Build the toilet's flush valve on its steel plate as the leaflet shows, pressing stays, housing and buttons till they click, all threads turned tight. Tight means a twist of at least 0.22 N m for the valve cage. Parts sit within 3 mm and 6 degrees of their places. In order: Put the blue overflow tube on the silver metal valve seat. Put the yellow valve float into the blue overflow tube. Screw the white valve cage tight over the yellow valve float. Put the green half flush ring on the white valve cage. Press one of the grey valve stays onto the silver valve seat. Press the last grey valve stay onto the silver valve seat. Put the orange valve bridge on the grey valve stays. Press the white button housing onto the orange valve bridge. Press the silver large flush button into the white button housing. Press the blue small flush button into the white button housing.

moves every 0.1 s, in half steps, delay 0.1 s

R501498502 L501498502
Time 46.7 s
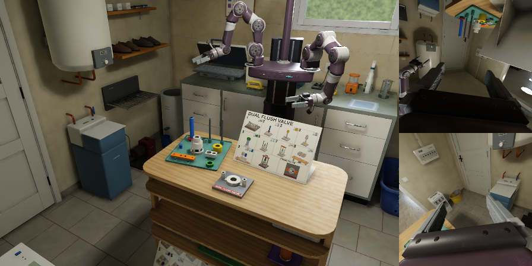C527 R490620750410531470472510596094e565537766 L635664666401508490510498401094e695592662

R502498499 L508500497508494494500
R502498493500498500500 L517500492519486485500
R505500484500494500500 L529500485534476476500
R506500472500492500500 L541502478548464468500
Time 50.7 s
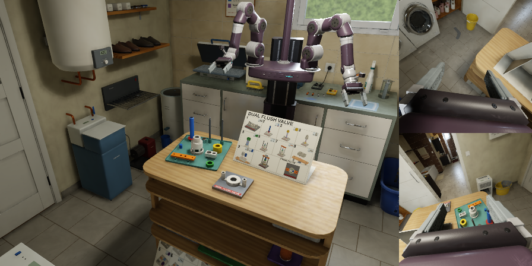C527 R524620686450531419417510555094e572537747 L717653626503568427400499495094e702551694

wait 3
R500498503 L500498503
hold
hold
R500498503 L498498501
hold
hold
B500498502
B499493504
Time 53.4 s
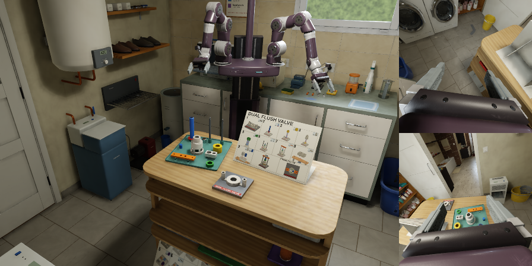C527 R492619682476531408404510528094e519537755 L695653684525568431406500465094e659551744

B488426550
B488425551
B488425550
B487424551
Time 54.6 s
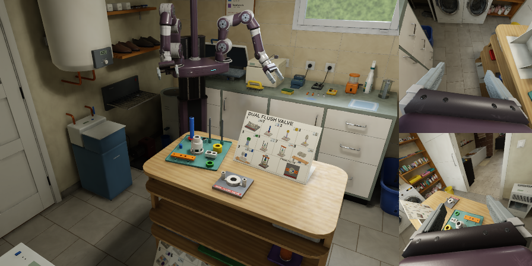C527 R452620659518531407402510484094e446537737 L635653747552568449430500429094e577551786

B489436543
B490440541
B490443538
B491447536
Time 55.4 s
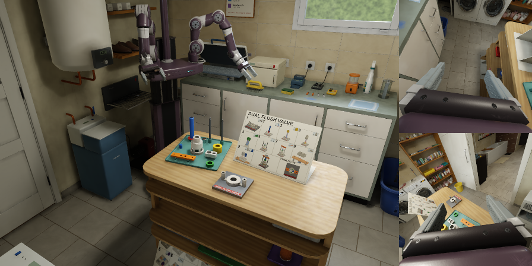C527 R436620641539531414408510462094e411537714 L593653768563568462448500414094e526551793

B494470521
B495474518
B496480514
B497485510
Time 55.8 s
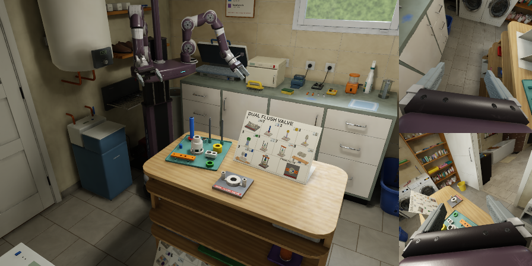C527 R433620636544531416410510457094e404537708 L582653772565568466454500411094e515551793

B498490506
hold
B500497501
B502493500
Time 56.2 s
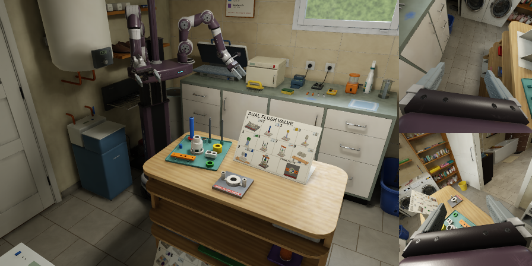C527 R432620634546531417411510455094e403537706 L579653773565568467455500411094e513551793

B503487500
B504481500
B504475501
B506469501
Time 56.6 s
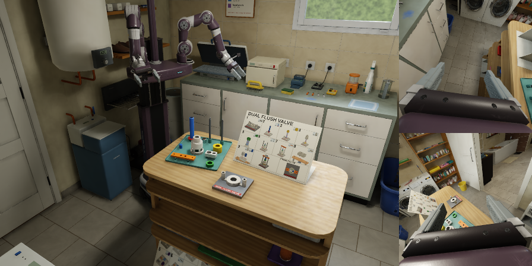C527 R429619630545531417411510455094e398537700 L576653769565568467455500411094e507551787

B507465501
B508459501
B508454501
B509449501
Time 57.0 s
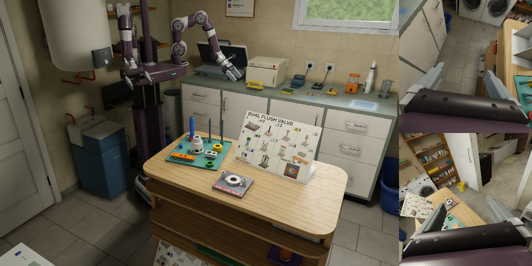C527 R419619618546531417411510455094e387537687 L565653758565568467455500411094e496551775

B510445501
B511442501
B512439502
B512434502
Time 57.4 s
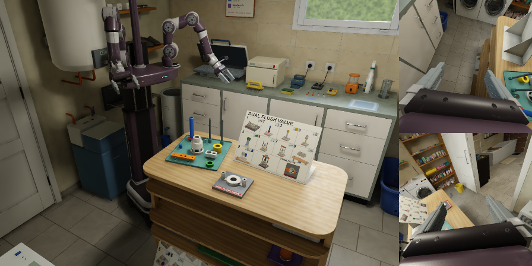C527 R403620600546531417411510455094e371537669 L549653740566568467456500410094e480551757

B513431502
B513429502
B514427502
B514426501
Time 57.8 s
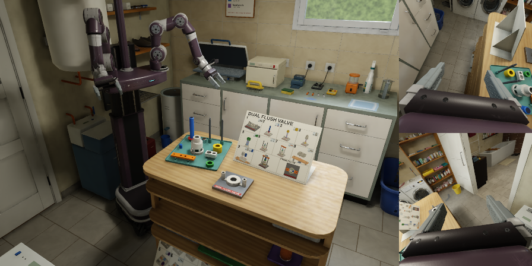C527 R385620578547531417412510454094e352537646 L530653719566568468456500410094e461551734

B514425501
B514425502
B514425502
B514424502
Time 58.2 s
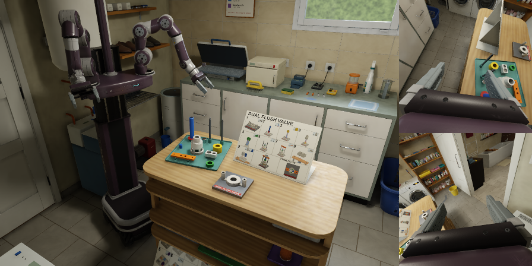C527 R365620553547531417412510454094e332537621 L510653695566568468457500410094e440551710

B514426502
B514427502
B514428502
B513430502
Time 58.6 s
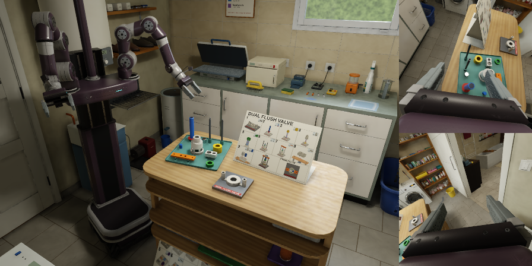C527 R348620532547531418412510453094e317537603 L492653674566568468457500410094e424551692

B512434501
B512435501
B511439501
B511443502
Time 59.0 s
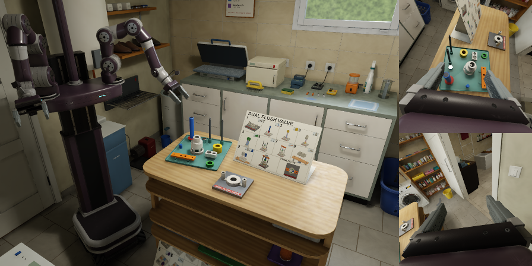C527 R328620507548531418412510453094e294537576 L471653650566568469457500410094e402551666

B510448502
B509452501
B508457501
B507462501
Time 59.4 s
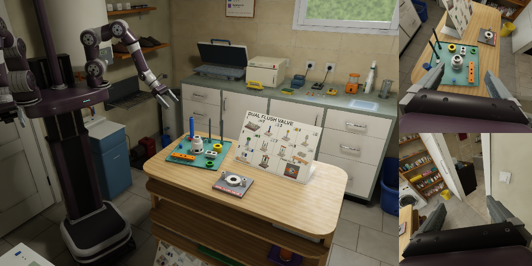C527 R316620492548531418413510452094e284537563 L458653635566568469458500409094e391551653

B506467501
B505472500
B504478500
B503484501
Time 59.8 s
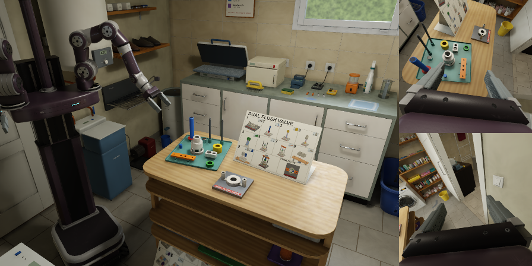C527 R306620480548531418413510452094e274537550 L448653624566568469458500409094e381551641

B502490501
B501495500
hold
hold
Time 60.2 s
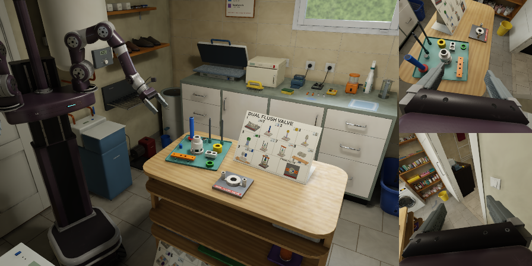C527 R304620477548531418413510452094e272537548 L446653621566568469458500409094e379551639

hold
hold
hold
hold
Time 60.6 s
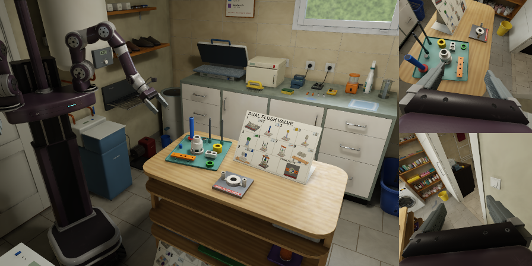C527 R304620477548531418413510452094e272537548 L446653621566568469458500409094e379551639

B503500501
B509499503
B516498505
B523498507
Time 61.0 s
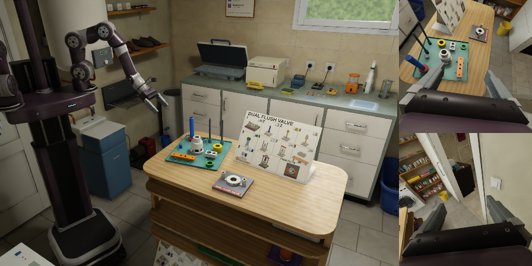C527 R306619476549531418413510452094e274537545 L447653621567568469459500409094e381551636

B530498509
B536497512
B542496514
B548496516
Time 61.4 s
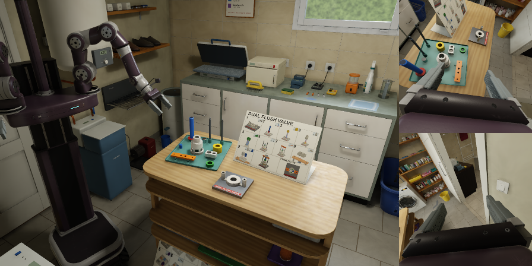C527 R318619465551531420414510449094e285537533 L455653614567568471461500408094e388551628

B553496517
B557495518
B562495520
B565495521
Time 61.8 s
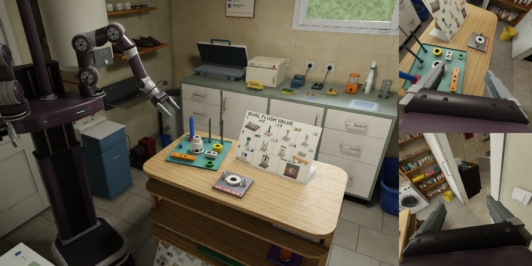C527 R339619449555531423417510445094e304537513 L468653604569568475466500406094e402551614

B569495522
B571495523
B571495523
B572495523
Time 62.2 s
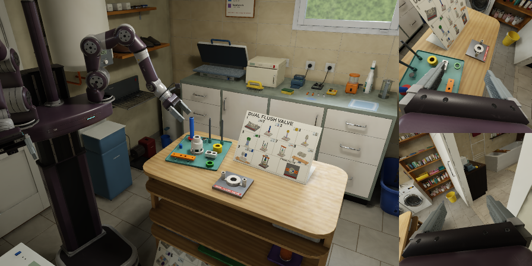C527 R363620431559531426420510440094e322537496 L484653594570568479471500404094e415551601

B572494523
B571495523
B570495523
B568495522
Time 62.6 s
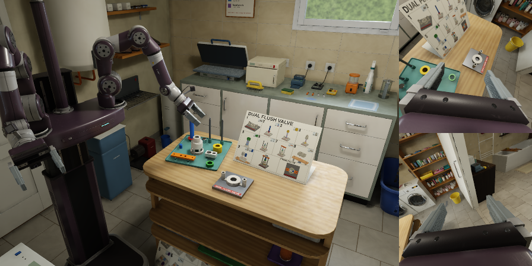C527 R398620409565531431425510434094e354537470 L505653581571568484479500402094e438551582

B566495521
B561495520
B556495518
B553496517
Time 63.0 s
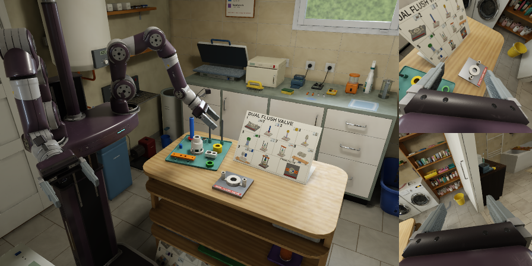C527 R427620394569532435429510430094e379537452 L524653572572568489485500401094e456551569

B547497515
B542497514
B535497512
B529497509
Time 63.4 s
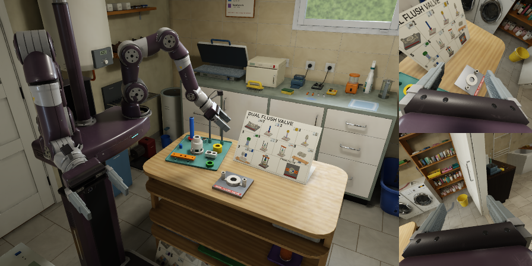C527 R445620386571531437432510427094e392537443 L535653567573568491488500401094e466551563

B522498507
B515498505
B508499503
hold
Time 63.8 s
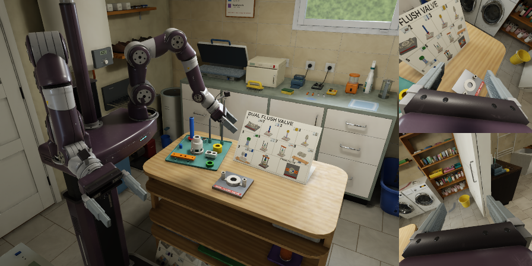C527 R457620381573531439434510426094e402537437 L542653564573568493491500400094e473551558

hold
hold
hold
hold
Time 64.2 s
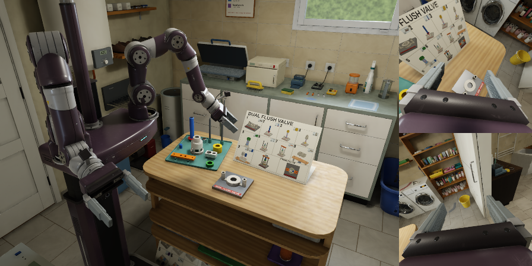C527 R456619381573531439434510426094e403537437 L542653565573568493491500400094e473551558

E502500
E515501
E541503
E574506
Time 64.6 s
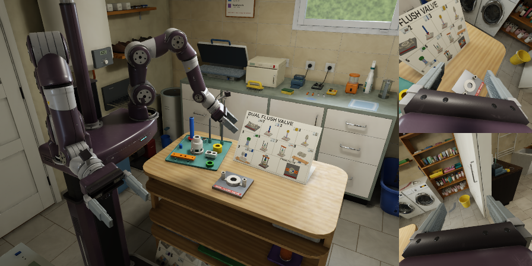C527 R457620381573531439434510426094e403537437 L542653564573568493491500400094e473551558

E606508
E632510
E648511
E654512
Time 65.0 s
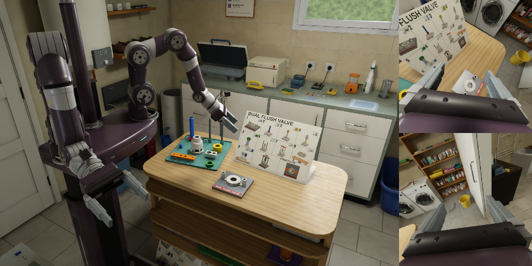C527 R457620381573531439434510426094e403537437 L542653564573568493491500400094e473551558

E647511
E630510
E603507
E568505
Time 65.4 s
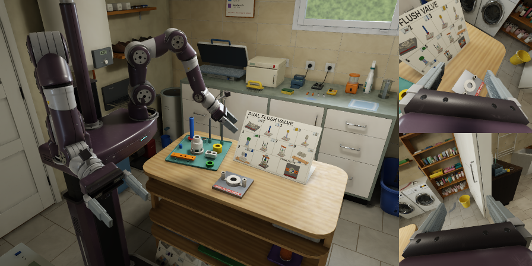C527 R457620381573531439434510426094e403537437 L542653564573568493491500400094e473551558

hold
hold
hold
hold
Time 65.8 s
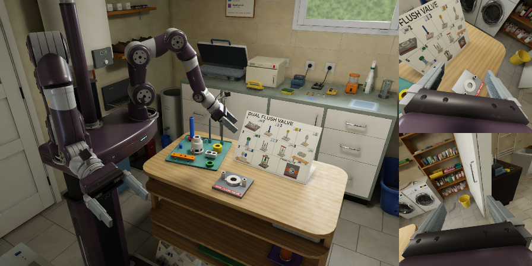C527 R457620381573531439434510426094e403537437 L542653564573568493491500400094e473551558

hold
hold
L496500505500498500500
L485504526500492500500
L472512553500484500500
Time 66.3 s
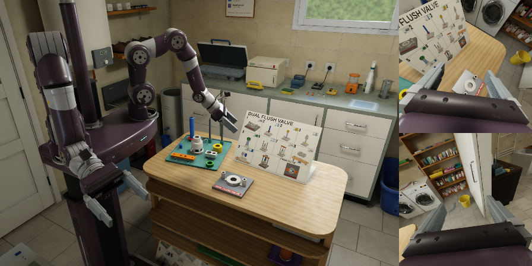C527 R457620381573531439434510426094e403537437 L541654566573568495493500400094e473552559

L457518579500476500500
L450520593500472500460
L446522601500470500460
L446524601501468498476
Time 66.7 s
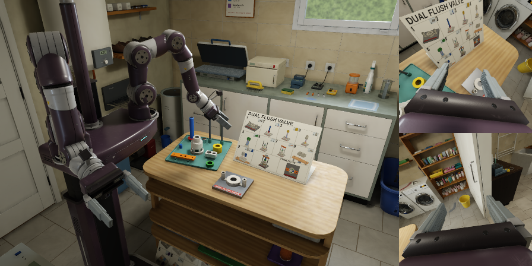C527 R457620381573531439434510426094e403537437 L532658585573568508511499401054e469554567

L443524601503466499500
L443524603502466501500
L443524601502468501500
L446524601502468501500
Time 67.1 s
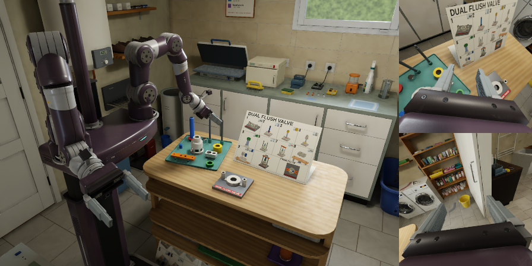C527 R457620381573531439434510426094e403537437 L521663606570567524533499406052e465559576

L443524601502468501500
L443522601502468501500
L442522601502470501500
L442524601502470501500
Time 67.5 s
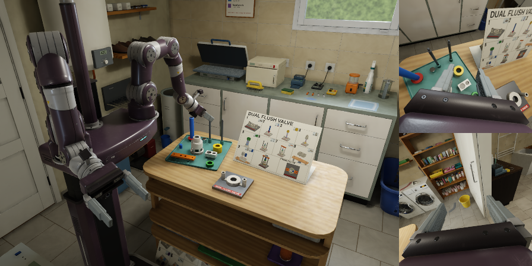C527 R457620381573531439434510426094e403537437 L509669627563567538553499415052e461565586

L442524599502472501500
L444522600502472501500
L443522597502474501500
L442522599502476501500
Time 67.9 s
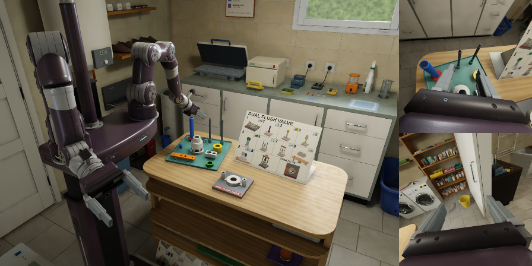C527 R457619381573531439434510426094e403537437 L498674648555567550567499426052e456571595

L442522599502476501500
L445522593502478501500
L458526573502484501500
L472526548502488501500
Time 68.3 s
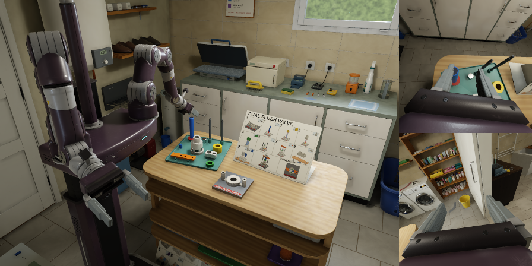C527 R456619381573531439434510426094e403537437 L487679666548567557577499436052e452579603

L484516523
L495504506
hold
hold
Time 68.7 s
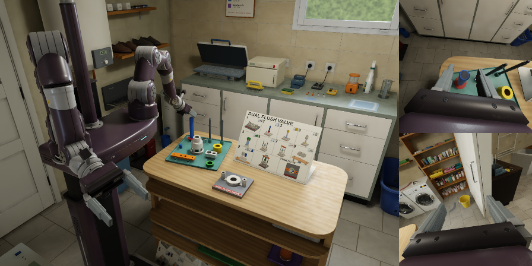C527 R457619381573531439434510426094e403537437 L485682670546567558579500438052e451582605

hold
hold
hold
L501498498
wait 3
L504516502
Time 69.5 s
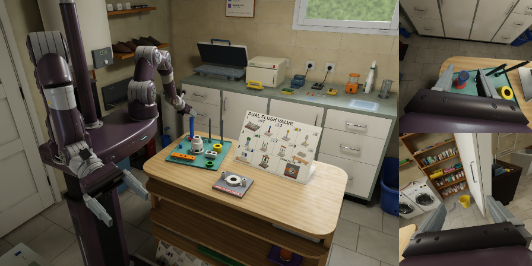C527 R457619381573531439434510426094e403537437 L485682670546567559579500439052e451582605

L508532506501500498500
L506542505
L501538503
L498530499
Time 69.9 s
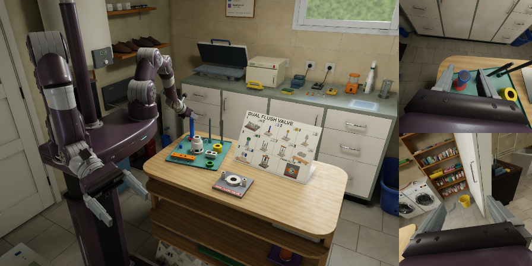C527 R457619381573531439434510426094e403537437 L487690671546567559579500438052e452590607

L499520497
L500510496
hold
L499498497
